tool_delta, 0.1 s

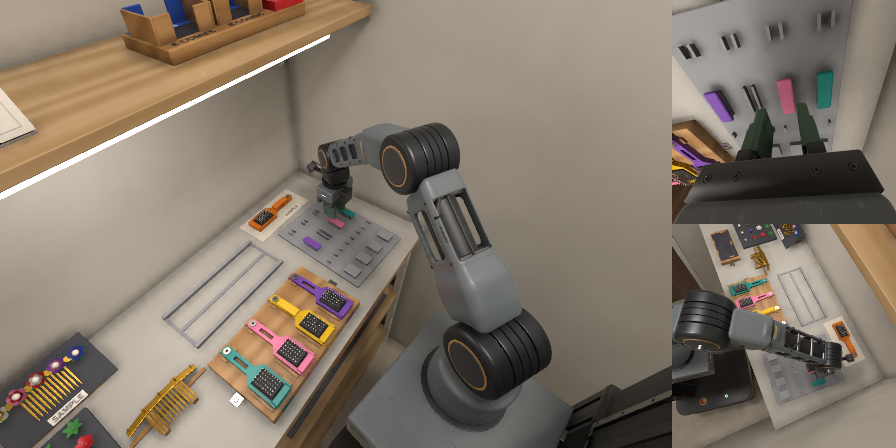R 0 680 693, -1 100 0, 62 0 79, 32. Base. Camera 759, 0 73 68, 100 -1 0

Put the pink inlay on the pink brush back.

R501504521500500500500 B500500500
